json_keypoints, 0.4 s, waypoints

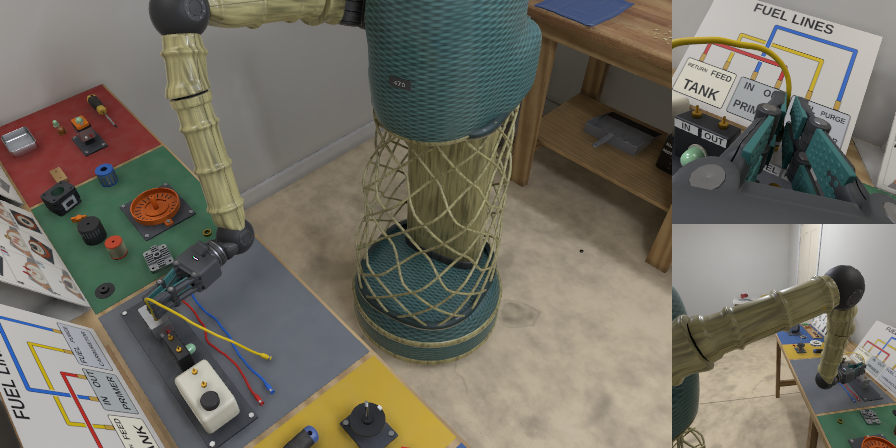R 931 -150 106, 100 -5 2, -5 -100 0, 8. Camera 1274 617 1039, -55 -44 -71, -56 82 -8
{"arm": {"points": [810.8, -143.7, 103.8, 931.3, -136.1, 105.8, 929.8, -164.1, 105.9]}}

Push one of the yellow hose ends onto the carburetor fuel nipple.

{"arm": {"points": [811.1, -142.6, 105.0, 931.4, -138.4, 104.5, 930.4, -158.5, 104.5]}}
